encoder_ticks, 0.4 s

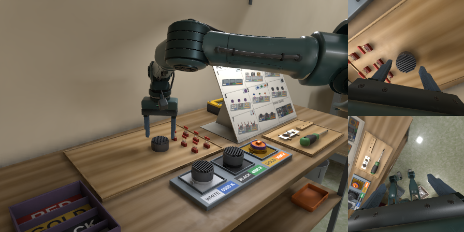R joints 117 36 -92 105 -65 97 -109, 399 -119 312, 0 0 -100, 0 -100 0, 110. L joints 30 97 -54 82 -80 68 -15, 316 630 62, 1 0 -100, -1 100 0, 72. Torso joints 398. Base. Camera -494 521 447, 93 7 -37, 8 -100 1
3379,2454,1003,3246,1308,3157,807,110,2391,3152,1438,2978,1139,2817,1883,72,398,0,0,2048

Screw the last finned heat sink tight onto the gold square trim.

3379,2454,1003,3246,1308,3157,807,110,2389,3149,1436,2977,1138,2812,1882,72,398,0,0,2048
